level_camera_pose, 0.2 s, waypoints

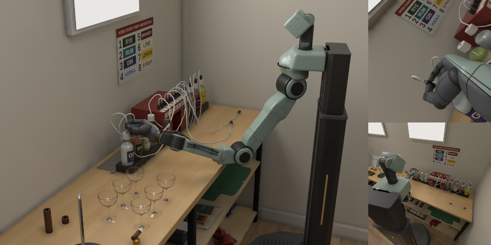R -276 887 2220, -96 -16 -21, -21 1 98, 2, tips 23 41 129, 24 69 130, 8 54 76, -14 52 67. Base. Camera 1125, 0 37 93, 100 0 0
R431722805404484479479501598002t500500500i500500500m500500500r500500500 B500500500

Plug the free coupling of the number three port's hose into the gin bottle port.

R430723806403486479479499598000t500504499i501494497
